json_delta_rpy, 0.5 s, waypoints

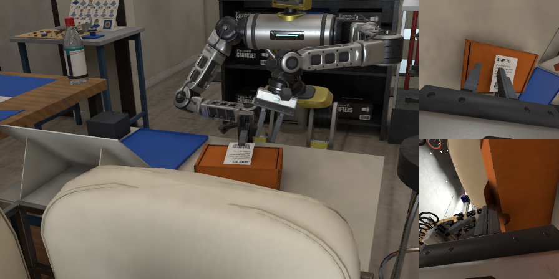R 463 -64 95, 99 14 -10, -10 -1 -99, 0. L 533 24 161, 21 -23 -95, 11 -96 26, 32. Base. Camera 1684 283 640, -87 -32 -38, -33 94 -4

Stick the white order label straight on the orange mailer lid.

{"right": {"position": {"x": -0.2, "y": 0.3, "z": 0.1}, "rotation": {"roll": 0.0, "pitch": 0.1, "yaw": 0.0}}, "left": {"position": {"x": 11.9, "y": -51.6, "z": -32.7}, "rotation": {"roll": 9.8, "pitch": 1.2, "yaw": 0.9}}}
